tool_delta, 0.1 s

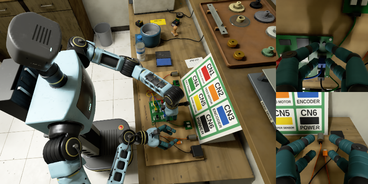R 113 765 197, 94 34 10, 10 0 -99, 26, tips 19 -21 131, 19 21 131, -19 21 131, -19 -21 131. L 117 828 336, 1 100 1, 12 1 -99, 10, tips 19 13 131, 19 -13 131, -19 -14 131, -19 14 131. Base. Camera 879, -6 86 51, 100 7 0

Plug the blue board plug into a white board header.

R500500500500500500501i500499500m500500500r500500500 L498500504500513500501t500500500i500499500m500509497r500490496 B500500500
